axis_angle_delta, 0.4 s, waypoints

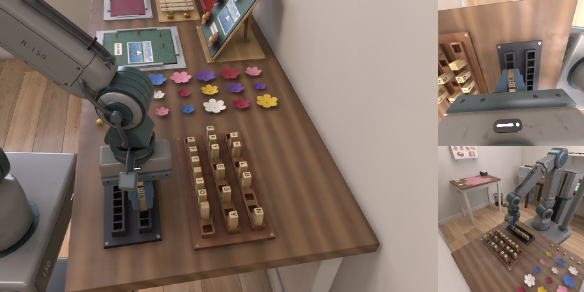R 370 -25 45, 1 0 -100, -98 -19 0, 13. Camera 495 -490 611, 1 73 -68, 100 1 3

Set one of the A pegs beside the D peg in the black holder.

position: 0.0 0.0 -0.3; rotation: 0.34 -0.89 -0.30 0.1; gripper: 2.8
